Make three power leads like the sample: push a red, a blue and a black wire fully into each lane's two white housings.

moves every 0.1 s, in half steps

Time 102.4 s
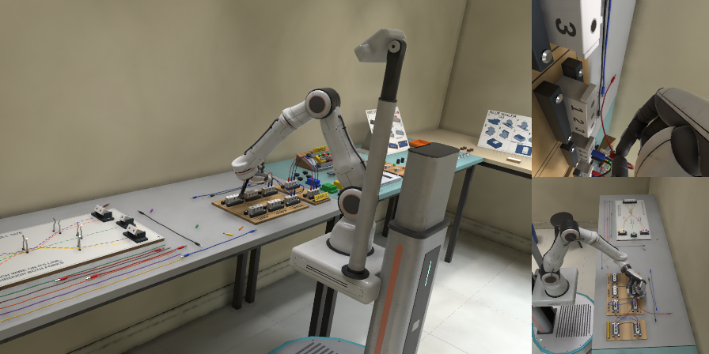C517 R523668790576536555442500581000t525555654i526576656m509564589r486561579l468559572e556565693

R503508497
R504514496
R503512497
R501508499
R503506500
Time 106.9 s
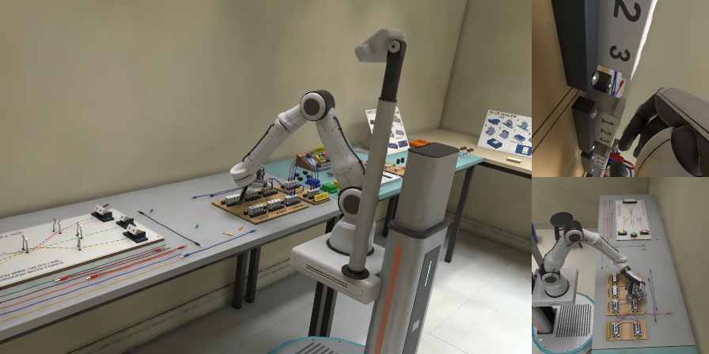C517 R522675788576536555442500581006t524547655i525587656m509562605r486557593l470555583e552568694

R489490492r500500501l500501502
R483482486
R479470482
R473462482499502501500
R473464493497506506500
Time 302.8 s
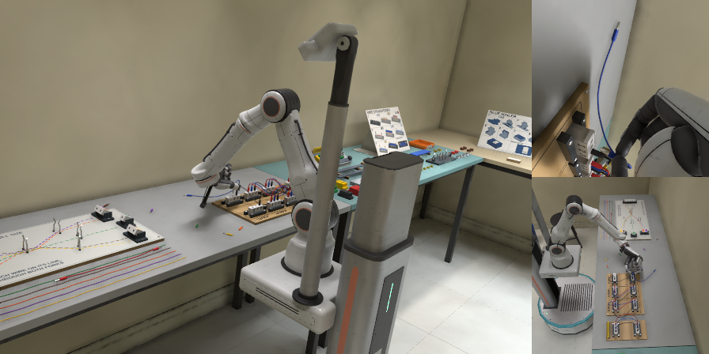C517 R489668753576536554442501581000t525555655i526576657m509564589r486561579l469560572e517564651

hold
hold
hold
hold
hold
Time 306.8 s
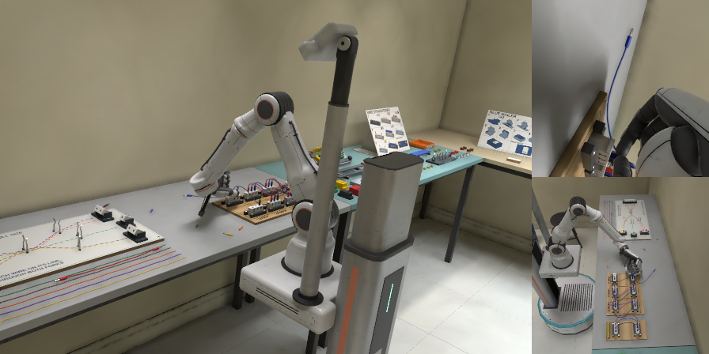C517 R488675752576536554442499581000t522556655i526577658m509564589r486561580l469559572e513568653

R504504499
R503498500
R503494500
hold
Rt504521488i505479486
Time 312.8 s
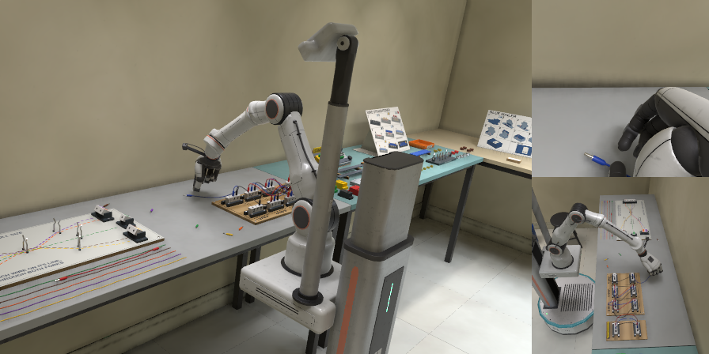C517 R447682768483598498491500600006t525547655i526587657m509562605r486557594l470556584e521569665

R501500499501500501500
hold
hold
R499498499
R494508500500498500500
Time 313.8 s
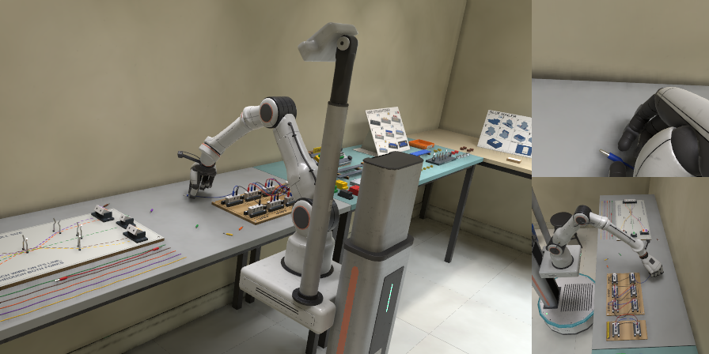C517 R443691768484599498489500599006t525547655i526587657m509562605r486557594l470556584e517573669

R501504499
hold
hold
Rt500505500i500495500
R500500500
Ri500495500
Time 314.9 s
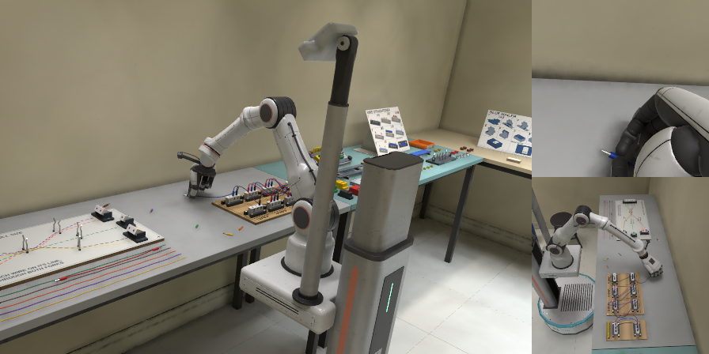C517 R443691768483599498489500599000t524554655i527578657m509562605r486557594l470556584e517573669

Rt500501499i500498499
Rt501502498i501497497m500500498r500500498l500500498
Rt501504498i501495497m500500496r500501496l500500497
Rm500500496r500500496l500500497
Ri500496499m500500496r500501497l500500497
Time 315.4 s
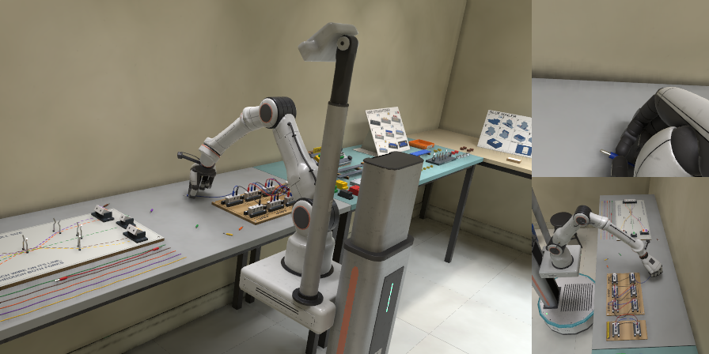C517 R443691768483599498489500599000t524554654i526576656m509562601r486557590l470556581e517573669

hold
Rr499501498
hold
R501496499
R501488499
R501476499
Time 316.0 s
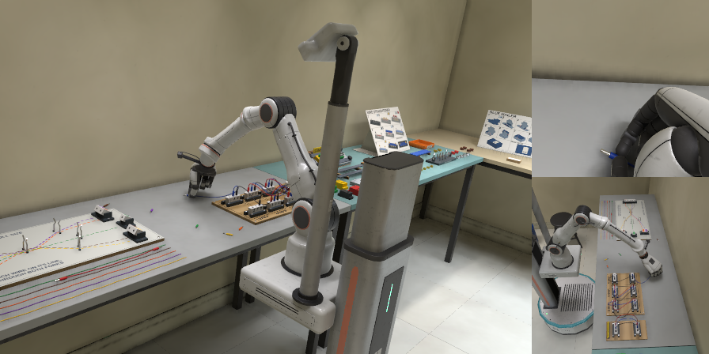C517 R443690768483599498489500599000t524554654i526576657m509562600r485558588l469556580e517573669

R501466499i501496498m500500499
R501470499t501505498i501495498m500500497r500501498l501501498
R500482500t501506497i501495497m500500496r500501496l501501497
Ri501494497m500500496l501501497
Rm500500496r500501496l501501497
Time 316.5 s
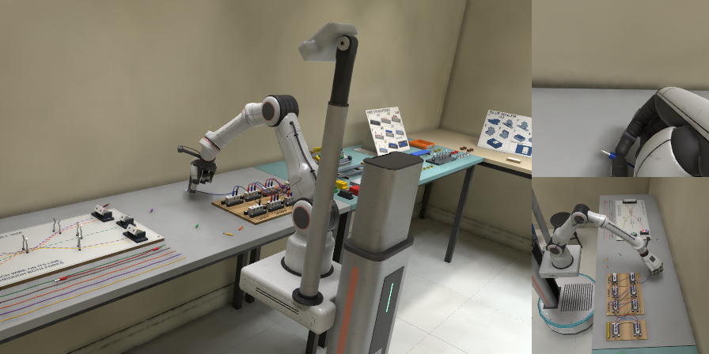C517 R443685768483599498489500599000t525554655i526576657m509562596r486559585l470557577e519571667

Rm500500496r500501496l500501497
R506492497m500500496r500501496l500501497
R510482496500498497500
R517464494501496490500m500501497r500502498l500501498
R524444490504492482500
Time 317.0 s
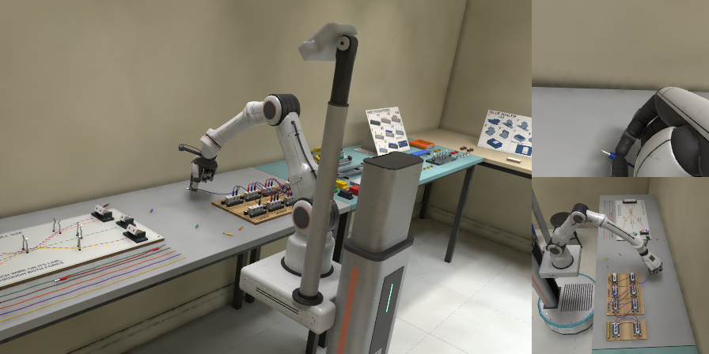C517 R445682767487599498487500599000t525554655i526576657m509562590r486560581l469559573e520570665

R528432486506490475500t500507497m500502499
R528428483506488469500t500508496i501493496
R531434480506488466500t501510495i502491495
R534442474506488466500t501511495i502490495
R541454465507486465500t501512494i502489494
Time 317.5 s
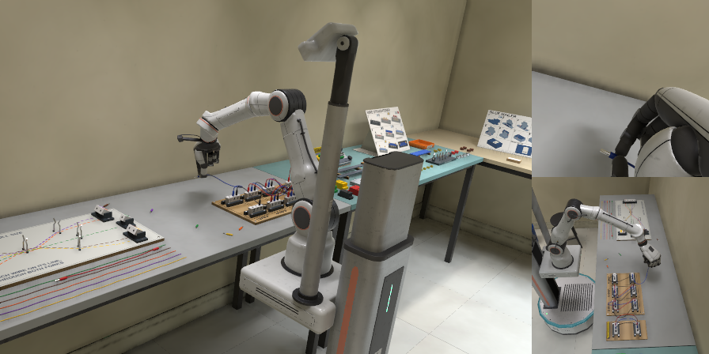C517 R454665763513599504477499597000t524555654i527576657m509564589r486561580l469559572e523564657

R547464453508486463500t502513494i502488493
R551472449510488465500
R552476445511488466500r499500499
R552478445511488466500
R555478445511486466500
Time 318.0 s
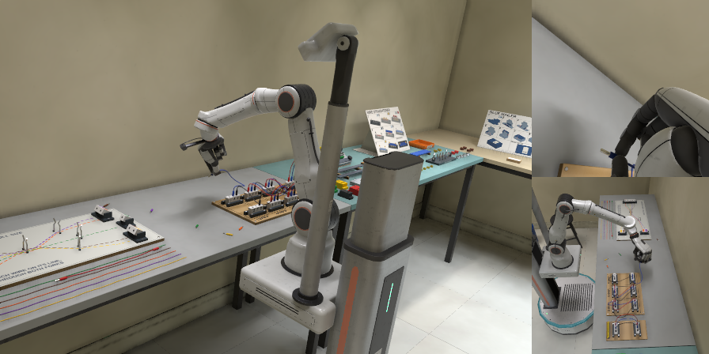C517 R469657750541590517466498594000t524555655i527576657m509564589r485561579l469559572e529558646

R555478445511486466500
R555478445513488465500
R555478445513490465500
R555480445513488467500
R558488450514488466500
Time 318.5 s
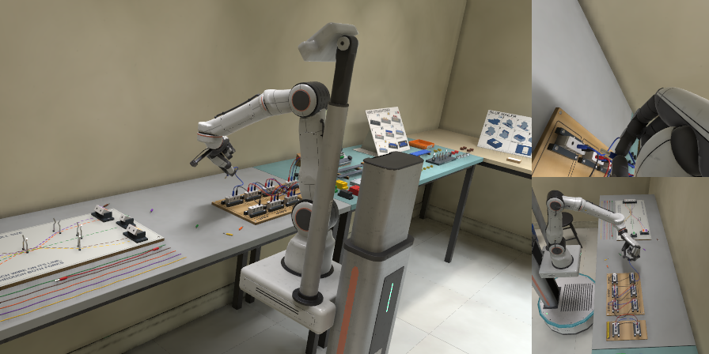C517 R484650736562571534454499589000t524555655i527576657m509564589r485561579l469559572e539554634

R561498459515488467500
R565512472517488469500
R571524483517490469500
R571534489516490470500
R569538493513492476500
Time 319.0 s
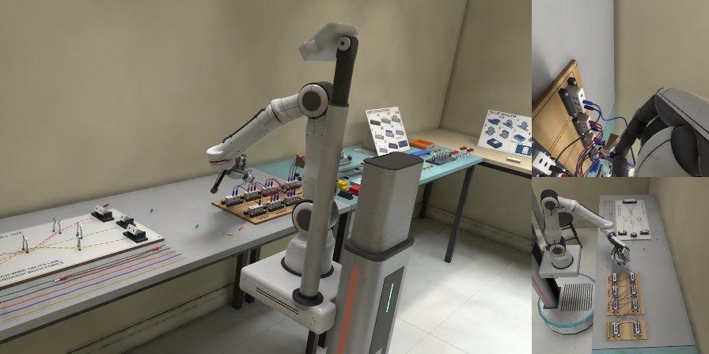C517 R503653730574545551444499583000t524555655i527576657m509564589r485561579l469559572e543553630

R558542496510494484500
R541548499506496492500
R525550503
R514550506
R507544504
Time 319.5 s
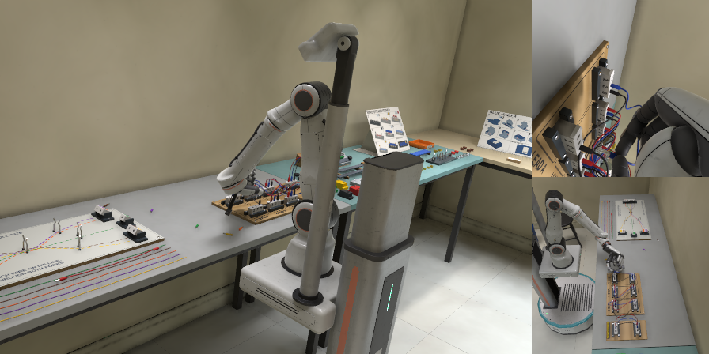C517 R512665731575536555441500581000t524555655i527576657m509564589r485561579l469559572e537555635

R504530501t501509496i501491495m500500499
R501514501500500500500t501507496i501492496
R503506500t501505497i501494497
Rt501506497
hold
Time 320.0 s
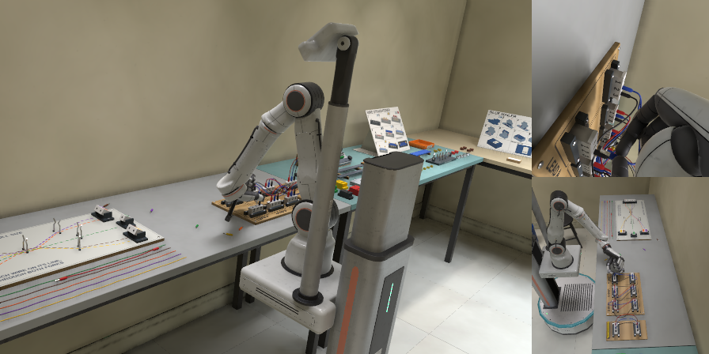C517 R513669731575536555441500581000t524555655i526576657m509564588r485561579l469559572e533556638

hold
hold
hold
R500506500
R499510501
R499510501
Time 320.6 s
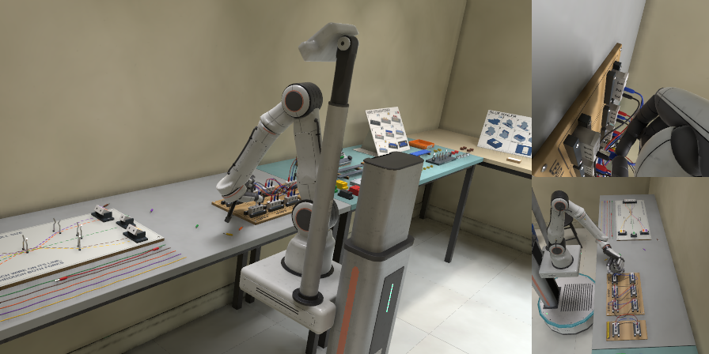C517 R513671731575536555441500581000t524555655i526576657m509564588r485561579l469559572e532556638

R501508501
R503506500
R501506499
hold
hold
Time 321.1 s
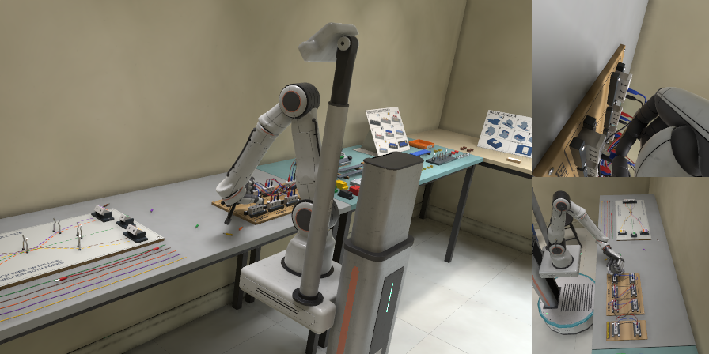C517 R513672731575536555441500581000t524555655i526576657m509564588r485561579l469559572e531557640

hold
R500502497t501509496i501491495m500500501l501500501
R499504496t502511495i502489494
R497508494t502512494l501500500
R497510494t502513494i502488493
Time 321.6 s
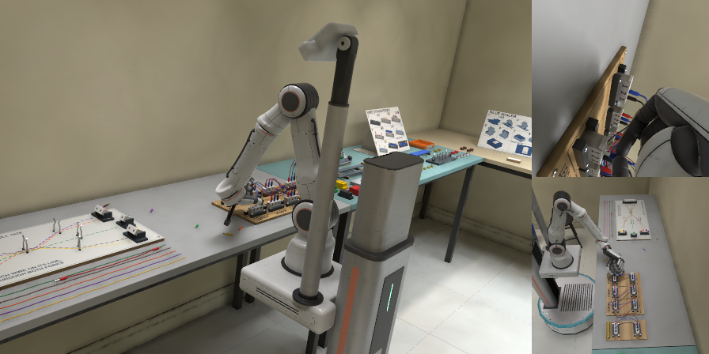C517 R512674730575536555441500581000t524555655i526576657m509564589r485561579l469559572e530557640

R499510496t503515492i503486491
R500508497t503517491i503483490
Rt504520489i504481488
R503506497t504522487i504479486
R504508496t505523485i504476483
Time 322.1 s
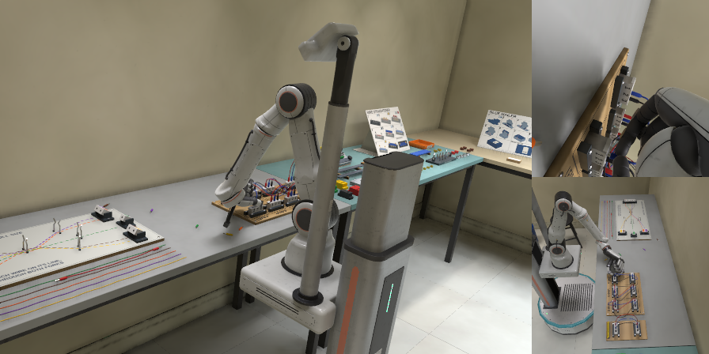C517 R512675730575536555441499581000t523556655i527577658m509564589r485561579l469559572e528558641

R503510497t506523486
R503512497
R503512497i505477484
R503512497
R503514497
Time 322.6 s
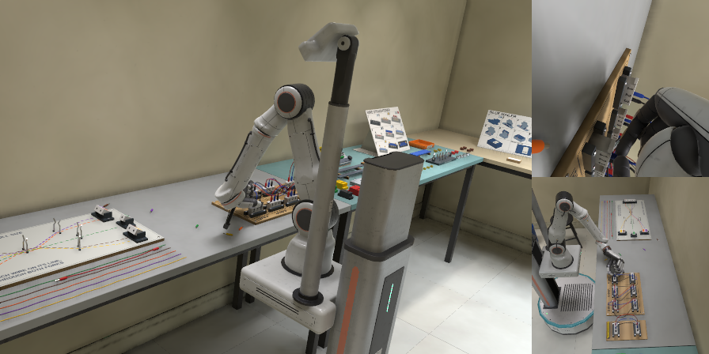C517 R512676730575536555441499581000t522556655i526577658m509564589r485561579l469559572e527558641

hold
hold
hold
R503506497
R501502499
R501498499
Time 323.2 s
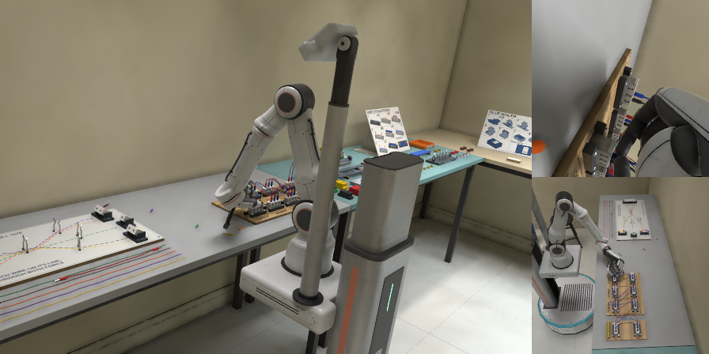C517 R512676730575536555441499581000t522556655i526577658m509564589r485561579l469559572e527558641

R500494500
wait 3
R501498499
hold
hold
Rt505523486
R501498499500500500500
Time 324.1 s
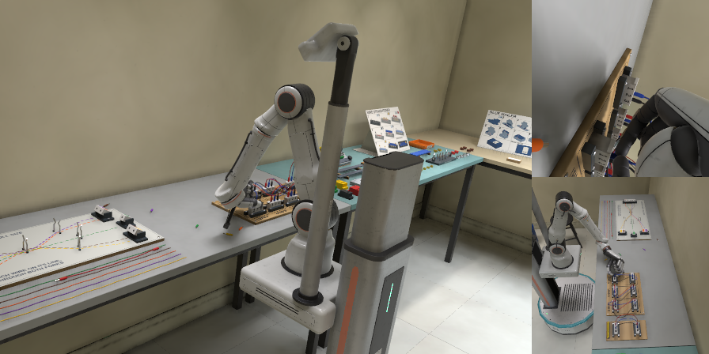C517 R512676730575536555441500581000t523556655i527576657m509564589r485561579l469559572e527558641

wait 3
Rt503517491i503483490
Rt501505497i501495497
R499496499t500499500i500501500r501500500l499500500
Rt500498500
Rt500498500i500502500
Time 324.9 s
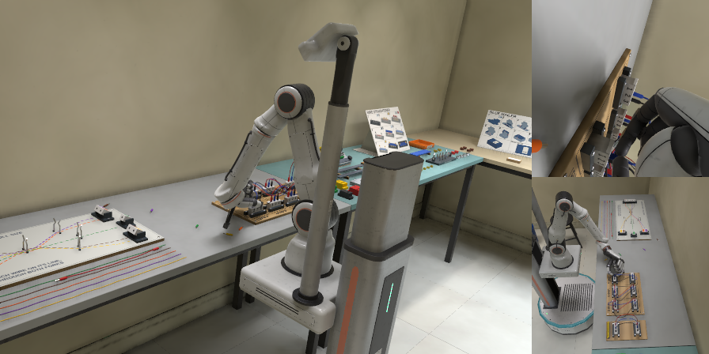C517 R512675730575536555441500581000t523555655i527577658m509564589r486561579l468559572e527558641

Rt500497500i500503500
Rt500494500i499507500m500499503r500499502l500500502
Rt501493500i499508499m500499508r499499505l502497507
Ri499506499m500499508r499498505l502498505
Rm500500509r500497509l502498507
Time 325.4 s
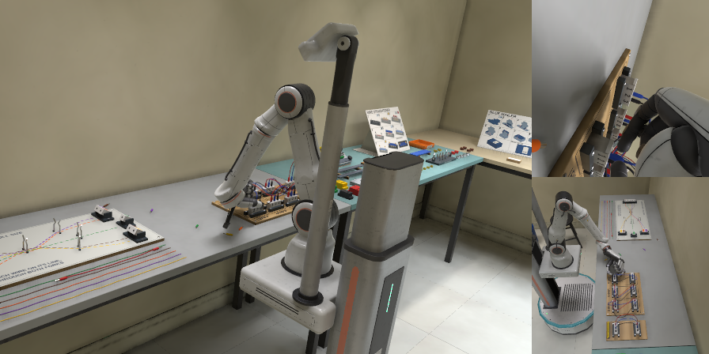C517 R512675730575536555441500581006t524547655i526586657m509563596r486560584l469557577e527558641

Ri499501500m500499508r500498507l500500504
Rm500499507r500500505l500501504
Rr500500503l501500502
R497498497r500500503l501500502
R494496494
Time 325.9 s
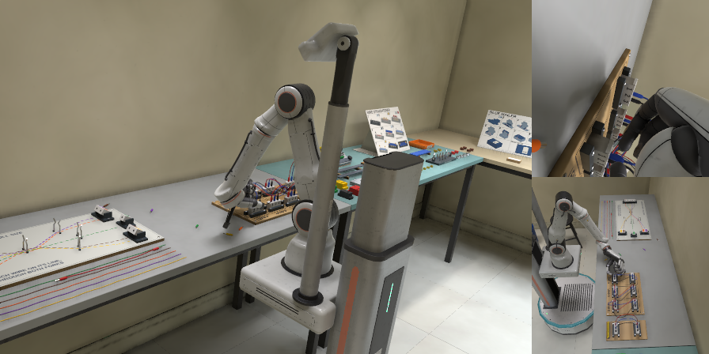C517 R511675730575536555441500581007t524546655i525587657m509562605r486558592l469557583e527558641

R487488490l500499501
R482480484l501499501
R473470479499500501500
R467462473
R459466459494500506500
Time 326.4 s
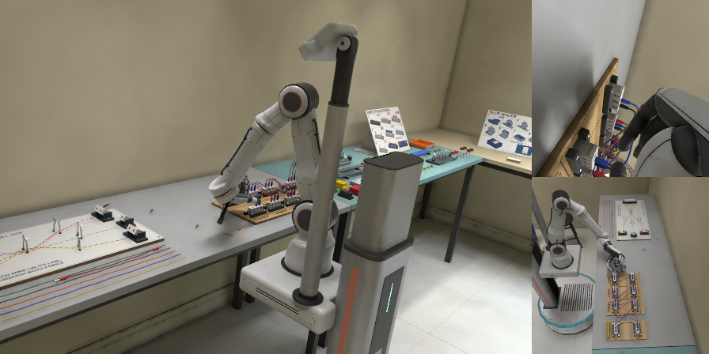C517 R505669725575537555441500581007t524546655i525587657m509562605r486558593l470556584e530556636

R449476444492500511500
R438490432489500514500
R432500424486500517500
R431504420484500518500
R431504417484498521500
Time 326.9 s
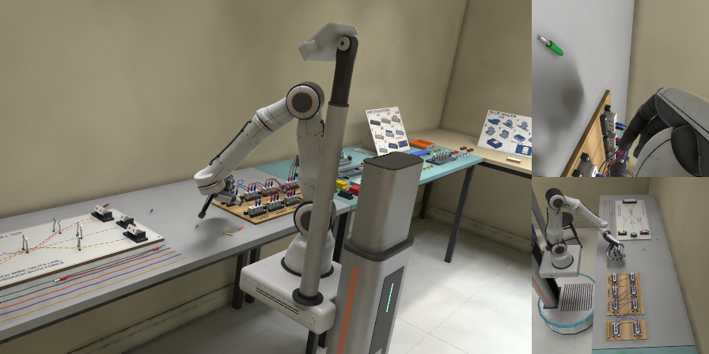C517 R488668706568551552440500580007t524546655i525587657m509562605r486558593l470556584e534555630

R432506418483498520500
R433504420483500520500
R432502421483500520500
R431502420483500520500
R431502420483498520500
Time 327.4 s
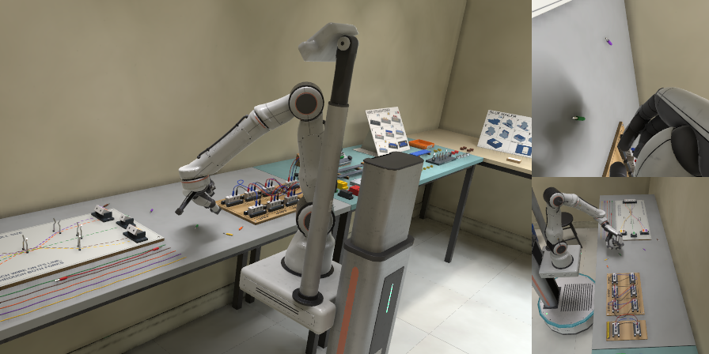C517 R468670684557569545438499579007t524546655i525587657m509562605r486558593l470556584e534555626

R431502420483498520500
R431500420482498518500
R432500421482500518500
R432502421483500520500
R431502420482498521500
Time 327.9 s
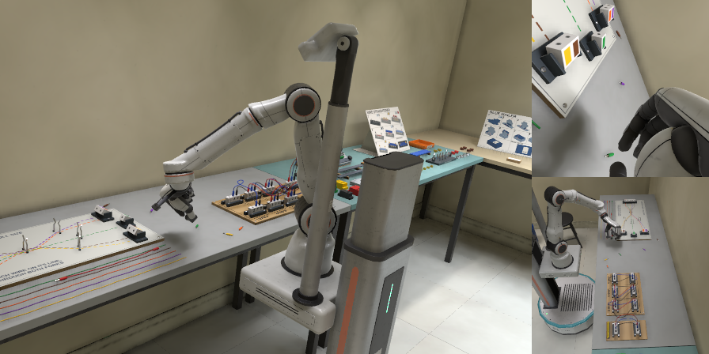C517 R449671662543583536437500577007t524546655i525587657m509562605r486558593l470556584e530556622

R432502421480498520500
R433502422482498518500
R432502421483498520500
R432502421482498521500
R432502421483498520500
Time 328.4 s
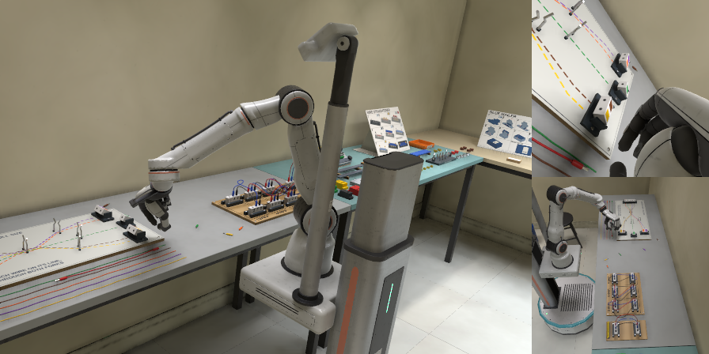C517 R429672639527593523435500576007t524546655i525587657m509562605r486558593l470556584e524557619

R432502421483498520500
R431502420482498521500
R433502422480498520500
R432502424482498518500
R432504421483498520500
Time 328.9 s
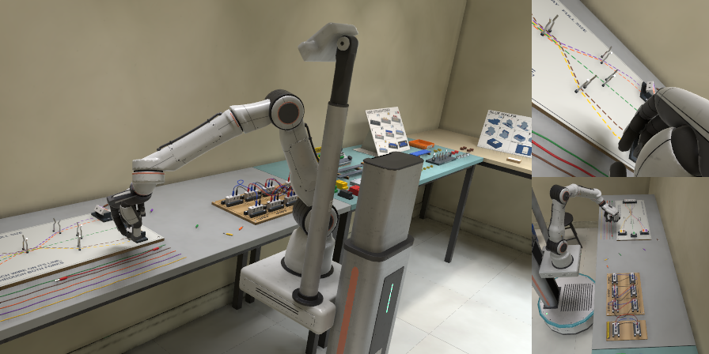C517 R409673617511599509433500575007t524546655i525587657m509562605r486558593l470556584e517561614

R433506422483498520500
R438508427484498521500
R443512435489496523500
R450516439492496523500
R455522444496498524500
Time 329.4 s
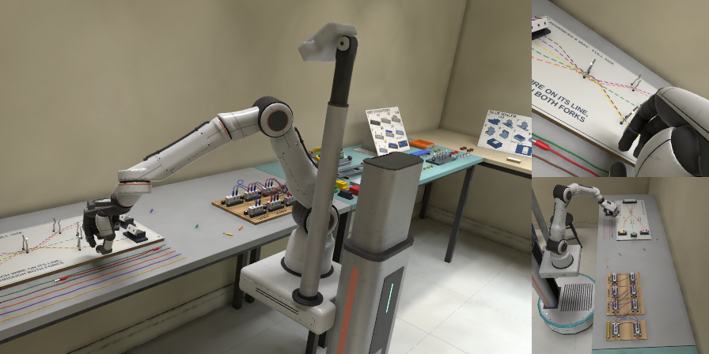C517 R392676597493600499432496573007t524546655i525587657m509562605r486558593l470556584e509566608

R457524446497498523500
R460524449497498520500
R462522453499498516500
R472516466
R482510479
